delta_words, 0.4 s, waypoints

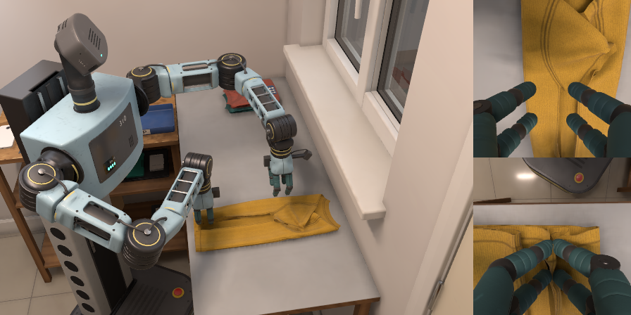R -134 1091 1000, 0 100 0, -14 0 99, 0, tips 18 -4 131, 19 6 132, -19 8 133, -19 -8 133. L 99 1008 1050, 1 100 0, 13 0 -99, 31, tips 19 23 131, 19 -24 131, -19 -24 131, -19 24 131. Base. Camera 1119, -2 65 76, 100 3 0

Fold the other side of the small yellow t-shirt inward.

R left 3 up 18 away 19t500527482i500460470m500459469r500541468 L right 0 close 1t500500500i500500500m500500500r500500500 B500500500
